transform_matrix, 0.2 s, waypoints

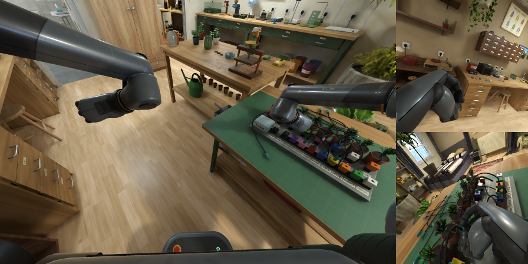R 596 -499 98, 73 -43 -53, -63 -73 -27, 0, tips 15 37 106, 25 57 109, 6 45 63, -14 43 56. L 485 325 264, 57 61 -55, 66 -74 -13, 0, tips 14 -52 100, 24 -41 100, 6 -44 68, -13 -41 61. Base. Head -1 47. Camera 129 -2 527, 68 -2 -74, -3 -100 0
right matrix: 0.271 -0.627 0.730 0.596 -0.533 -0.730 -0.429 -0.499 0.802 -0.273 -0.532 0.098; gripper: 0.000; thumb: 0.015 0.037 0.106; index: 0.025 0.057 0.109; middle: 0.006 0.045 0.063; ring: -0.014 0.043 0.056
left matrix: 0.487 0.662 0.570 0.485 0.290 -0.738 0.610 0.325 0.824 -0.132 -0.551 0.264; gripper: 0.000; thumb: 0.014 -0.052 0.100; index: 0.024 -0.041 0.100; middle: 0.006 -0.044 0.068; ring: -0.013 -0.041 0.061
base: 0.000 0.000 0.000
head: -0.026 0.828

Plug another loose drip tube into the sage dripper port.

right matrix: 0.214 -0.630 0.746 0.611 -0.552 -0.708 -0.440 -0.507 0.806 -0.318 -0.500 0.089; thumb: 0.020 0.051 0.099; index: 0.024 0.042 0.099; ring: -0.013 0.043 0.056
left matrix: 0.488 0.662 0.569 0.485 0.290 -0.738 0.610 0.325 0.824 -0.132 -0.551 0.264; thumb: 0.014 -0.039 0.107; index: 0.025 -0.054 0.109; middle: 0.006 -0.044 0.065; ring: -0.013 -0.042 0.058
